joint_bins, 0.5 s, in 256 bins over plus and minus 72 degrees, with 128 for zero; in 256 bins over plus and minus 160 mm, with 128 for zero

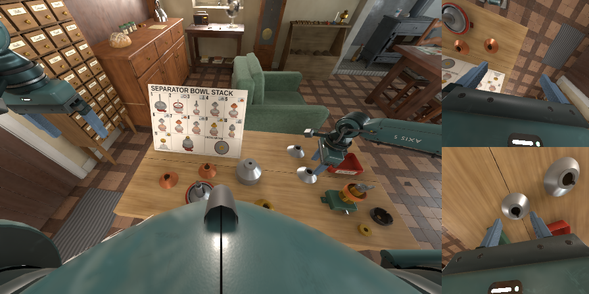R joints 89 67 -113 100 -95 66 -38, 424 -373 82, 0 0 -100, 95 -30 0, 59. L joints -15 118 20 116 115 -81 33, 368 354 315, 0 0 -100, 0 100 0, 110. Torso joints 447. Base. Head 0 50. Camera 106 0 571, 64 0 -77, 0 -100 0

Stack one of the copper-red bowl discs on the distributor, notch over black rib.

128 128 128 128 128 129 128 137 128 127 128 128 128 128 128 255 128 128 128 128 128 128
